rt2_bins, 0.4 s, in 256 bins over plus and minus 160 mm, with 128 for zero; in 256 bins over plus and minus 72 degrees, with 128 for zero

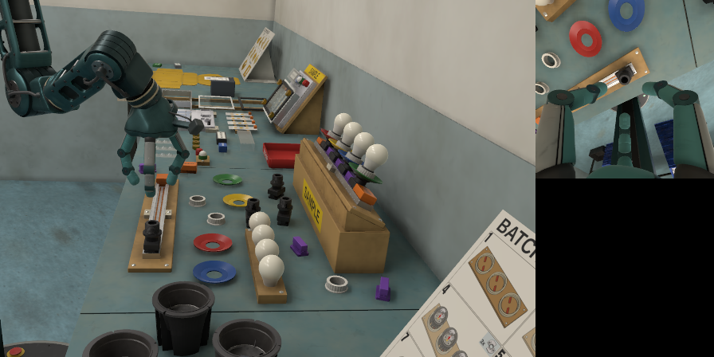R 407 -152 957, 0 0 -100, -77 -63 0, 59, tips 0 -38 152, 33 19 152, -33 19 152. Base. Camera 630 -1074 1318, -1 94 -34, 100 4 7

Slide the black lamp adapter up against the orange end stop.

0 128 128 99 128 128 128 151 128 128 128 128 128 128 128 128 128 128 128 128
